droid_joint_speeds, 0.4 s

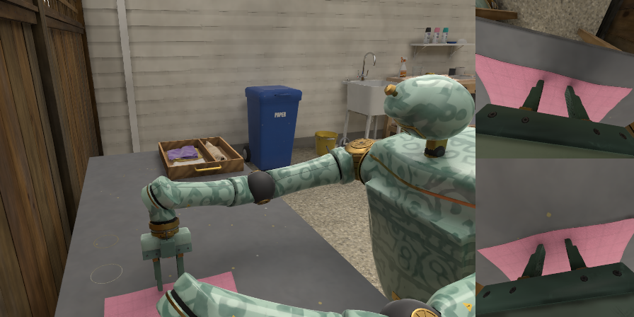R joints 92 12 -46 44 105 -123 -24, 706 -158 23, 0 25 -97, -100 1 0, 38. L joints 99 9 -66 41 115 -111 -25, 705 103 25, 0 -25 -97, 100 -1 0, 41. Torso joints 162. Base. Camera 756 511 563, -29 -90 -33, -95 31 0

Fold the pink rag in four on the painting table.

[-0.01, 0.00, 0.00, -0.01, -0.02, 0.02, -0.02, 0.65, -0.01, 0.00, 0.00, -0.01, -0.02, 0.02, -0.03, 0.63, 0.000, 0.000, 0.000, 0.000]
